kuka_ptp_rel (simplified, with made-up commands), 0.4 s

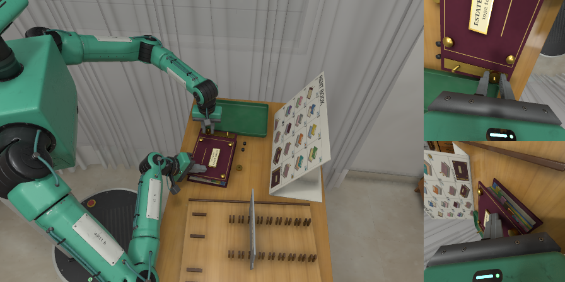R joints 37 40 -77 125 -9 -76 -14, 522 -110 65, 81 11 -57, -57 -8 -82, 0. L joints 64 24 -77 93 66 -92 -46, 586 68 71, 1 -1 -100, -93 36 -1, 23. Torso joints 673. Base. Camera 436 -737 1014, 12 61 -78, 97 -23 -3

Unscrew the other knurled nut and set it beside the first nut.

R: PTP_REL {A1 -0.04, A2 -0.01, A3 -0.03, A4 -0.05, A5 -0.07, A6 0.04, A7 0.03}
L: PTP_REL {A1 -4.42, A2 -1.30, A3 6.16, A4 -0.18, A5 -3.88, A6 -4.23, A7 49.45}
L: GRIP(0.0)
